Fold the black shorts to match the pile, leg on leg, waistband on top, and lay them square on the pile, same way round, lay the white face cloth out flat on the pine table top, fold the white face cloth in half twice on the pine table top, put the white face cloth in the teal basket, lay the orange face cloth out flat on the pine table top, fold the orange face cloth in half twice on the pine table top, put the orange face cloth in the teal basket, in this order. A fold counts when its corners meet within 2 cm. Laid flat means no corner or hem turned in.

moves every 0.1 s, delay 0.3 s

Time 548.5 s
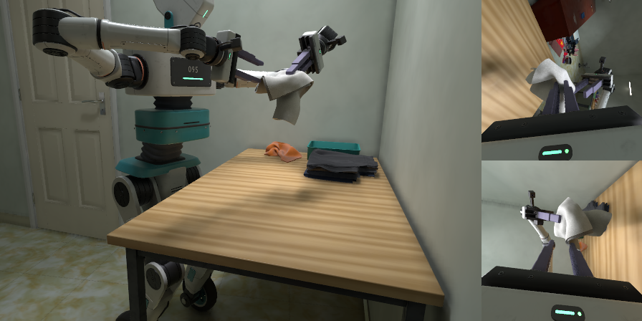C512 R515487503564521574486598485040e398471440 L539489507444553436465415460011e552489611

hold
hold
hold
hold
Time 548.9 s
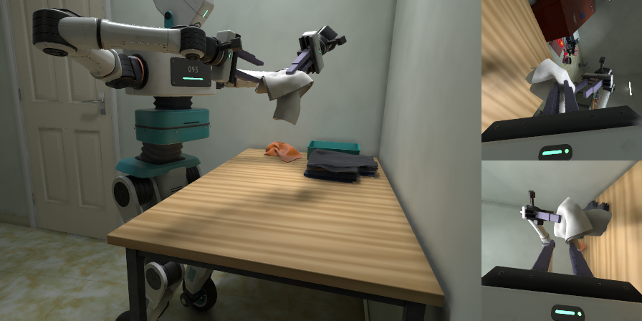C512 R515487503564521574486598485040e398471440 L539489507444553436465415460011e552489611

hold
hold
hold
hold
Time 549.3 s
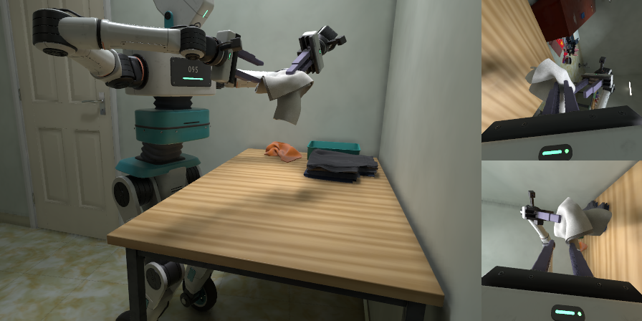C512 R515487503564521574486598485040e398471440 L539489507444553436465415460011e552489611

hold
hold
hold
hold
hold
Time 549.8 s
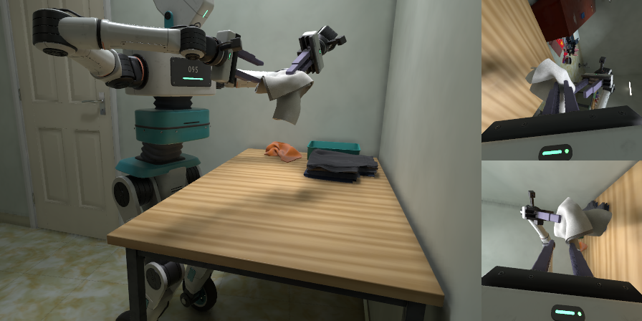C512 R515487503564521574486598485040e398471440 L539489507445553436465415460011e552489611

R502500499501500499500
R504500498502500498500
R506500496503500497500
R507500495504500496500
R508500494505500496500
R509500493506500495500
R510501494506500495500
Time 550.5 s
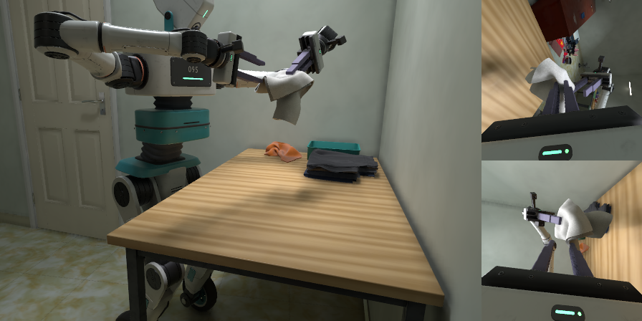C512 R517487502565517574489599487040e399473440 L539489507445553436465415460011e552489611

R510501494505500496500
R510501494505500496500
R509501494505500495500
R509502495505500495500
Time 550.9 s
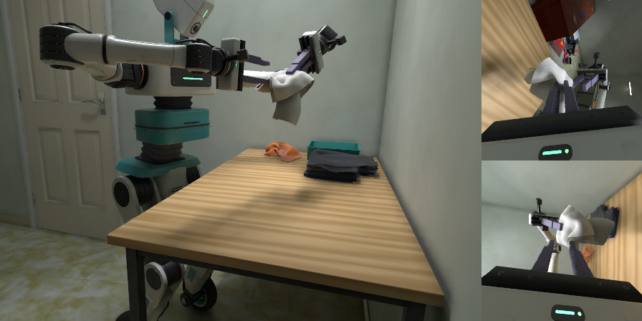C512 R520487499565506575496600495040e402479439 L539489507445553436465415460011e552489611

R508502495505500496500
R506502496504500497500
R504501498
R503501499501501499500
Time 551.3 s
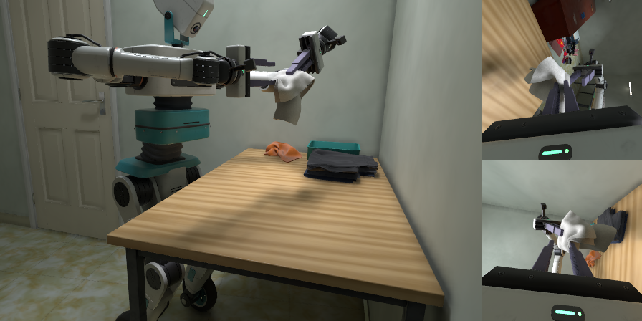C512 R524488496565496576503600502040e406485438 L539489507445553436465415460011e552489612

Re501497499
hold
hold
hold
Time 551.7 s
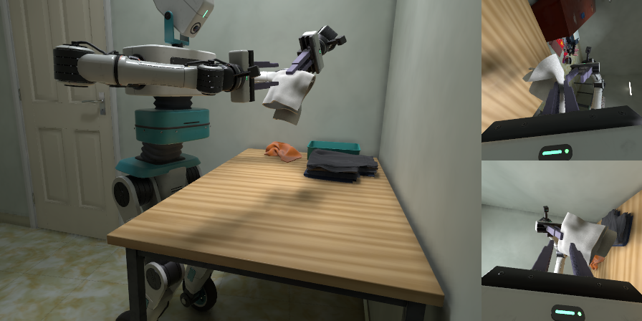C512 R527488495565491575506600506040e408488438 L539489507445553436465415460011e552489611

hold
hold
hold
hold
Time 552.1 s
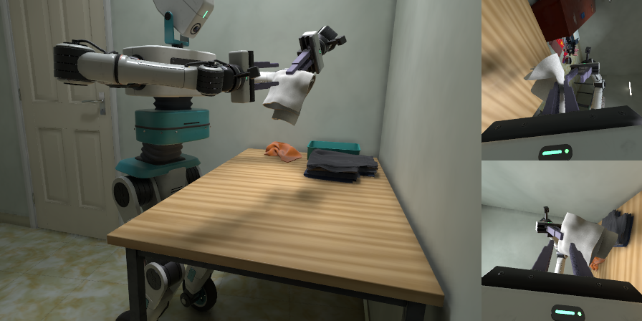C512 R527488495565491575506600506040e408487438 L539489507445553436465415460011e552490611

hold
hold
hold
hold
